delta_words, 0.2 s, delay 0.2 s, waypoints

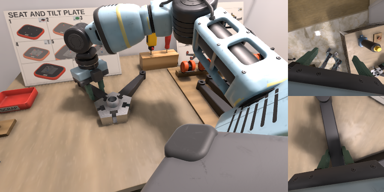R -182 338 412, 0 100 -1, 64 0 76, 37. L -437 86 -79, 0 100 1, 21 -1 98, 110. Base. Head -52 40. Camera 361, 0 65 76, 100 0 0

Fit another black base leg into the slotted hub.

R down 1 cw 1 open 11 L right 0 tipaway 0 B500500500 E501499
